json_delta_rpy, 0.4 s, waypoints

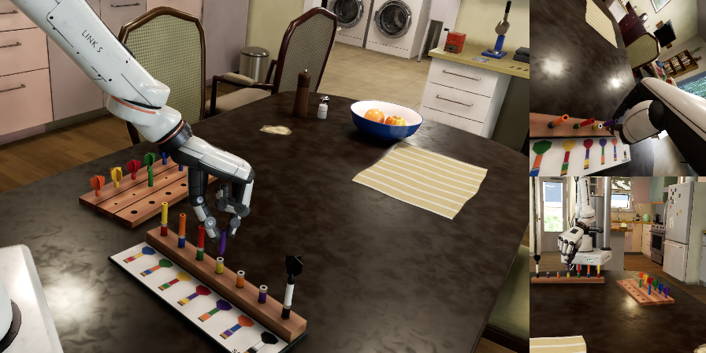R 505 72 131, 2 -25 -97, 99 -16 6, 0, tips 21 51 176, 23 79 178, 9 64 89, -14 61 80, -31 59 72. Camera 102 -638 659, 50 74 -45, 85 -51 11

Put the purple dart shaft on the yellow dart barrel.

{"arm": {"position": {"x": -0.2, "y": 0.6, "z": -9.4}, "rotation": {"roll": 0.1, "pitch": -0.3, "yaw": -0.1}, "thumb": {"thumb_x": 1.1, "thumb_y": 7.7, "thumb_z": -2.0}, "index": {"index_x": 1.1, "index_y": -7.2, "index_z": -2.2}, "middle": {"middle_x": -0.1, "middle_y": -0.5, "middle_z": 0.0}, "ring": {"ring_x": -0.4, "ring_y": -0.2, "ring_z": 0.1}, "little": {"little_x": 0.7, "little_y": -0.4, "little_z": 0.4}}}
